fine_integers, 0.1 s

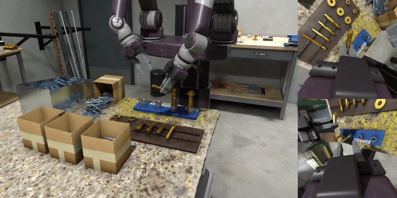R 398 -79 214, 0 58 -82, 4 -81 -58, 32. L 454 17 157, 1 -52 -85, -83 -47 28, 10. Base. Camera 1328 311 509, -85 -35 -39, -37 93 -2
39753,-7925,21450,-25243,-565,-177,3235,45412,1697,15654,23247,-12471,3646,1033,0,0,0

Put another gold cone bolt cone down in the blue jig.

40279,-9055,22115,-24633,-186,-172,3235,42751,-1202,15838,19950,-15118,5820,37,-3,-17,4
